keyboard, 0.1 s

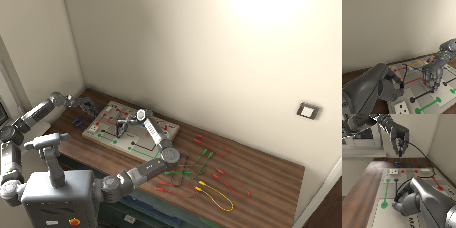R -288 1463 1184, -42 81 -40, -71 -2 70, 1, tips 17 34 124, 16 57 125, 6 44 65, -10 43 57, -22 41 52. L -430 1369 1267, 56 78 -28, -50 4 -87, 1, tips 13 -35 125, 16 -57 126, 7 -45 65, -10 -42 58, -21 -41 53. Base. Camera 2364, 1 74 68, 100 -2 0

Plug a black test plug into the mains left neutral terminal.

R> z6 thumb -1 -3 0 index -1 3 0 ring 0 -1 2 little 0 0 1 L> x1
